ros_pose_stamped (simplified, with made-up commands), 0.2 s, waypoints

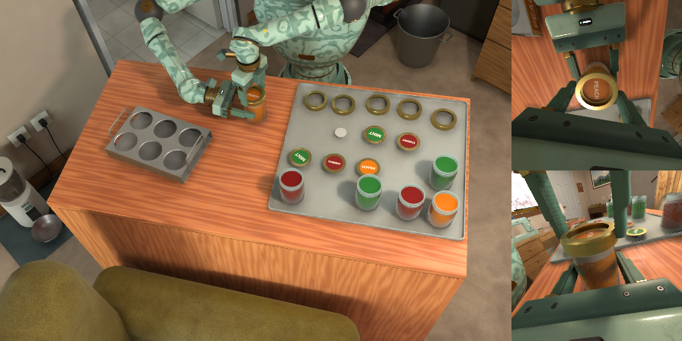R 494 -103 51, 5 99 -14, 100 -4 1, 68. L 494 -102 112, -1 0 -100, -91 42 1, 74. Base. Camera 1493 250 1297, -51 -20 -84, -23 97 -9
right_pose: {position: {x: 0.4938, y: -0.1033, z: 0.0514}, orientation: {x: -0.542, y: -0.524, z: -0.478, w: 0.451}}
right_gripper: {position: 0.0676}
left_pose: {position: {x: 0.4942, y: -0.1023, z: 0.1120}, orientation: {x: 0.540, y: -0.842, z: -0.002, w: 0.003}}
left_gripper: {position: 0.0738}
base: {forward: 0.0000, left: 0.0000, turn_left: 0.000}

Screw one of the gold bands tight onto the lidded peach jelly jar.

right_pose: {position: {x: 0.4938, y: -0.1034, z: 0.0514}, orientation: {x: -0.546, y: -0.523, z: -0.476, w: 0.450}}
right_gripper: {position: 0.0563}
left_pose: {position: {x: 0.4941, y: -0.1016, z: 0.1065}, orientation: {x: 0.347, y: -0.938, z: 0.002, w: 0.003}}
left_gripper: {position: 0.0644}
base: {forward: 0.0001, left: 0.0005, turn_left: 0.001}
